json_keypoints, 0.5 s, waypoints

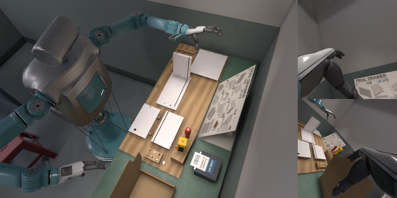R 416 -356 309, 32 28 -91, 68 59 42, 96, tips 15 -12 123, 21 106 124, 4 106 125. L 649 433 389, 79 -24 -56, -61 -33 -72, 96, tips 15 30 113, 22 -123 113, 4 -124 114. Base. Camera 800 -371 1172, -32 42 -85, 89 45 -11
{"right": {"points": [377.4, -389.4, 417.2, 376.4, -390.7, 284.0, 455.8, -322.0, 333.2], "thumb": [15.1, -12.1, 123.1], "index": [21.2, 105.7, 124.2], "middle": [4.1, 106.4, 125.3]}, "left": {"points": [553.7, 461.0, 456.7, 613.1, 413.6, 347.2, 684.0, 451.7, 430.7], "thumb": [15.1, 29.5, 112.6], "index": [21.5, -122.9, 113.1], "middle": [4.3, -123.5, 113.7]}, "base": [0.0, 0.0, 0.000]}

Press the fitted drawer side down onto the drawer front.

{"right": {"points": [377.3, -389.4, 416.8, 376.3, -390.7, 283.5, 455.7, -322.0, 332.8], "thumb": [15.0, -12.0, 123.1], "index": [21.2, 105.6, 124.3], "middle": [4.0, 106.3, 125.3]}, "left": {"points": [530.9, 460.0, 432.2, 531.2, 439.8, 300.5, 633.9, 465.8, 347.8], "thumb": [15.1, 29.5, 112.5]}, "base": [-0.1, 0.1, 0.000]}
